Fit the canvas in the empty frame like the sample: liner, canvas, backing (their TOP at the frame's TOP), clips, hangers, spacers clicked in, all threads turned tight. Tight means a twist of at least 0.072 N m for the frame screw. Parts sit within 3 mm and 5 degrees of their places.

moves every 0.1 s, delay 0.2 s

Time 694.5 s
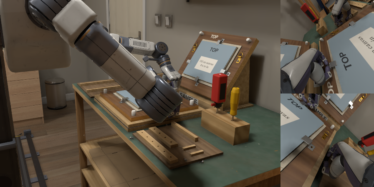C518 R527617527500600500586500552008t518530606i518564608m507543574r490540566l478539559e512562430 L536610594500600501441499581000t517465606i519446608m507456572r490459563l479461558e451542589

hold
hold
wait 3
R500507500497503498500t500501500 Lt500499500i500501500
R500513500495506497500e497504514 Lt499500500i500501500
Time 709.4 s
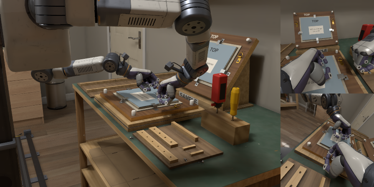C518 R522601527474596492453495588000t518539606i519552608m507545565r490542558l478541552e533509449 L514596560548579462421521443005t517468606i518439608m507456574r490459566l479461559e389576578

R496500527500531519500
R496500527502531520500
R496501526503532520500
R495501526505531519500
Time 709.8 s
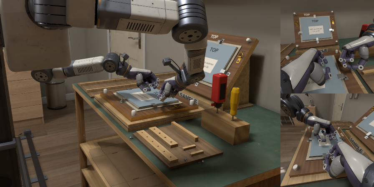C518 R519600542444583506503495600000t518539606i519552608m507545565r490542558l478541552e532515451 L514596560548579462420521443005t517468606i518439608m507456574r490459566l479461559e389576578

R495501522505527517500
R495501518504523514500
R496500514503517510500
R498500509503512507500
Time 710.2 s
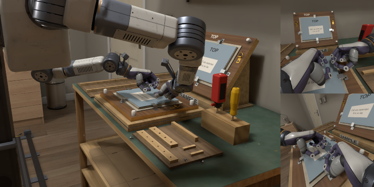C518 R516600553432563537546497589000t518539606i519552608m507545565r490542558l478541552e531527446 L514596560548579462420521443005t517468606i518439608m507456574r490459566l479461559e389576578

R499500505
hold
R500500501500500500500
R500500500
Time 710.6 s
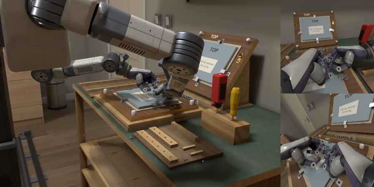C518 R515599558434554552562500579000t518539606i519552608m507545565r490542558l478541552e528535443 L514596560548579462420521443005t517468606i518439608m507456574r490459566l479461559e389576578

hold
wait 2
L502500498501500501500
L503500496501500502500
L503500497
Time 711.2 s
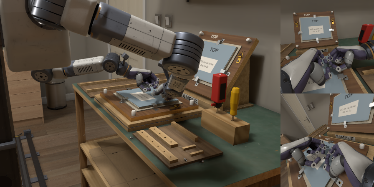C518 R515599558434554552562500579000t518539606i519552608m507545565r490542558l478541552e528535443 L514596560548579462420521443005t517468606i518439608m507456574r490459566l479461559e389576578

L502501498
hold
hold
Lt501495500i501505500
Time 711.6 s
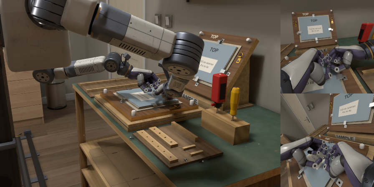C518 R515599558434554552562500579000t518539606i519552608m507545565r490542558l478541552e528535443 L515597559547580463420520443005t517468606i518439608m507456574r490459566l479461559e391576577

hold
Li500505500
Lt500498500i500505500
Lt500504500i501505500
Rt500503499i501496497r500501499 Lt500502500i500501499
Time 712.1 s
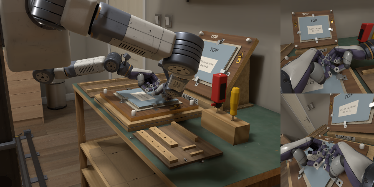C518 R515599558434554552562500579000t518539606i519553608m507545565r490542558l478541552e528535443 L515597559547580463420520443000t518464606i519443608m507456574r490459566l479461559e391577577

Lt500501499m500500499r500500499l500500499
Lt500498499i500501499m500500498
Lr500500498l500500498
Lm500500498
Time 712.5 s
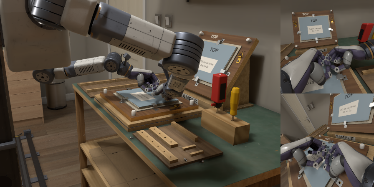C518 R515599558434554552562500579000t518539606i520552608m507545565r490542557l478541552e528535443 L515597559547580463420520443000t518466606i519446608m507456574r490459566l479461559e391576577

hold
hold
Rt500502499i500498499
Rt501500500i500499500
Rt500498500i500502500
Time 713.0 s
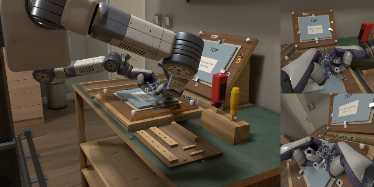C518 R515599558434554552562500579000t518538606i520552607m507545565r490542557l478541552e528535443 L515597559547580463420520443000t518465606i519446608m507456572r490459564l479461557e391576577

Rt500495500i500505500
Rt499493500i499509500m500499502r500500502l500500502
Rt500496500m500499505r500497503l500499504
Ri499504500m500500506r500498506l500499503
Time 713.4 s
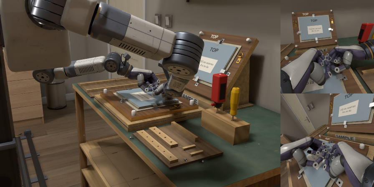C518 R515599558434554552562500579000t518537606i520553607m507545565r490542557l478541552e528535443 L515597559547580463420520443000t518465606i519446608m507456571r490459564l479461557e391576577

Rm500500506l501498503
R501501499i499501500m500500504r500500504l501499503
R503501498m500500503l501499503
R506500496r500500502
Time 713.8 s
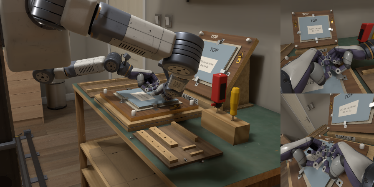C518 R515599558434554552562500579005t518532606i519561607m507544571r490540562l478540556e528535443 L515597559547580463420520443000t518465606i519446608m507456571r490459564l479461557e391576577

R508497494r500500502l500500502
R507495494
R505494495
R503496497
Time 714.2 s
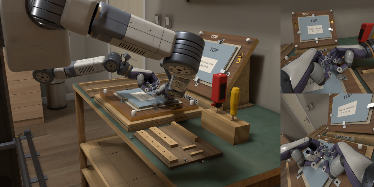C518 R517599557434554552562500579005t518532606i518562608m507544574r490540565l479539559e529534442 L515597559547580463420520443000t518465606i519446608m507456571r490459564l479461557e391576577

hold
hold
R500500500
hold
hold
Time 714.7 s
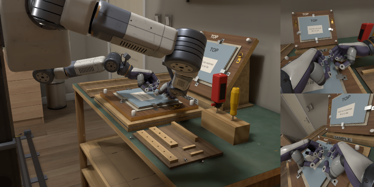C518 R519597555434554552562500579005t518532606i518562608m507544574r490540566l478539560e529532440 L515597559547580463420520443000t518465606i519446608m507456571r490459564l479461557e391576577

R496500490498495495500t500497500i500502500 L494501511503500504500
R490501480495488489500 L486502524507501508500
R485500470492481483500t500498500 L478501538510502512500
R480501463491477479500 L473502546511503514500
R479501459491475476500 L471502551512503515500
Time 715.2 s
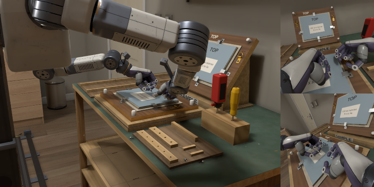C518 R516598550435563542553498585008t518530606i518564608m507544574r490540566l478539560e531528440 L511597565540586468418518445000t518465606i519446608m507456571r490459564l479461557e390574581

R477502457492475476500 L470503551513503515500e488464535
R477502456494475476500 L471503550513503515500
R475502454496474475500 L471504550513503514500
R474502453498474474500 L472504548512502513500
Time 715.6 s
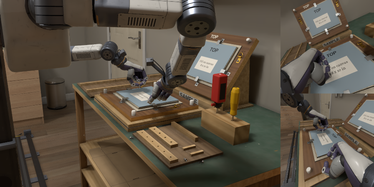C518 R508600531451586513519496598009t518530606i518564608m507544574r490540566l478539560e534508440 L497599587519597483413509451000t518465606i519446608m507456571r490459564l479461557e385560596

R474503454500475475500 L474505543510502511500
R481505465501482483500e498484499 L482506529506501507500
R488507477500488489500e500499495 L491507516503501503500
R492509483499492493500e501506493 L495507509502500502500
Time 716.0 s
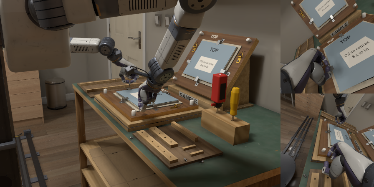C518 R499601511483599500483497598009t518530606i518564608m507544574r490540566l478539560e534493440 L486601607502600498411501455000t518465606i519446608m507456571r490459564l479461557e380548604

R492509484500492493500e501509492 L496507509
R492514485501493493500e502514490 L496508507501500501500
R492520486501494495500e502522490 L497509504
R493525487500495496500e502527489 L499510500
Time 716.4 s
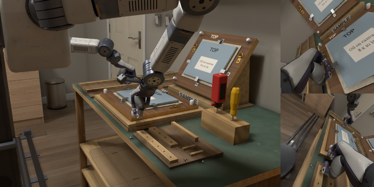C518 R496605504494600499471499596009t518530606i518564608m507544574r490540566l478539560e534494437 L483604611500600500411500455000t518465606i519446608m507456571r490459564l479461557e379546605

R496525489500497497500e500527491 L501508500
R497521492e500521493 L501505500
R498515495501499499500e499516497
R498508498e499510498
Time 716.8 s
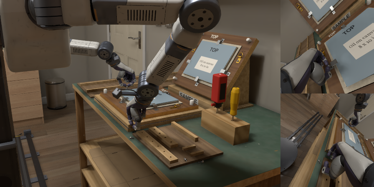C518 R493615499500600499465500594009t518530606i518564608m507544574r490540566l478539560e535504433 L483608612499600500411499455000t518465606i519446608m507456571r490459564l479461557e378547604

R499504499
hold
hold
R500500500
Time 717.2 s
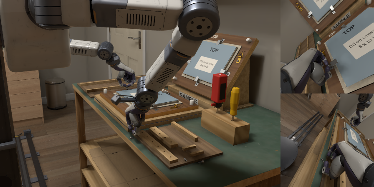C518 R493618498500600500465500594009t518530606i518564608m507544574r490540566l478539560e535509431 L482608612499600500411500455000t518465606i519446608m507456571r490459564l479461557e379547604

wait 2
L501502499498500498500
L501504498497500497500
hold
L500502499
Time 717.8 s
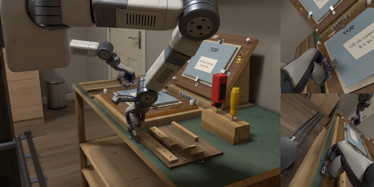C518 R493618498500600500465500594009t518530606i518564608m507544574r490540566l478539560e535509431 L483608612500600499411500455000t518465606i519446608m507456571r490459564l479461557e378547604

hold
L501501500
L501501501
L500502501
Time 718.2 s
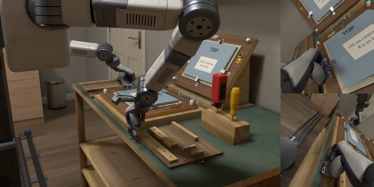C518 R493618498500600500465500594009t518530606i518564608m507544574r490540566l478539560e535509431 L483609611502600498411501455000t518465606i519446608m507456571r490459564l479461557e378548604

L500502501
L500502501
L500502501
L500502500
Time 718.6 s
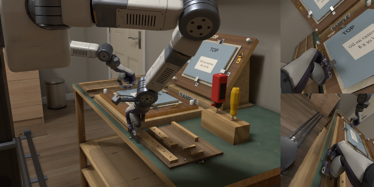C518 R493618498500600500465500594009t518530606i518564608m507544574r490540566l478539560e535509431 L483609611502600498411501455000t518465606i519446608m507456571r490459564l479461557e378548603

L500502500
L500502500
Lt500499500i500502499
hold
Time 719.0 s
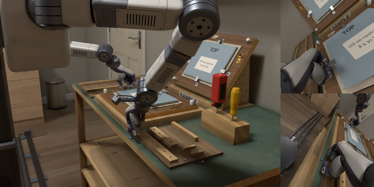C518 R493618498500600500465500594009t518530606i518564608m507544574r490540566l478539560e535509431 L483610612502600498411501455000t518465606i519446608m507456571r490459564l479461557e378548603

hold
hold
Li500501499
hold
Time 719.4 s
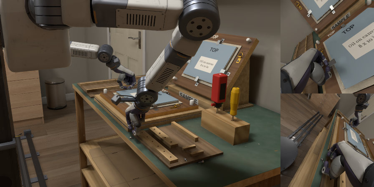C518 R493618498500600500465500594009t518530606i518564608m507544574r490540566l478539560e535509431 L483611612502600498411501455000t518465606i519447608m507456571r490459564l479461557e378549603

hold
R500509500 Lt500499500i500501500
R500518500 Lt500501500i500500501
R500518500 Lt500502500i500498500
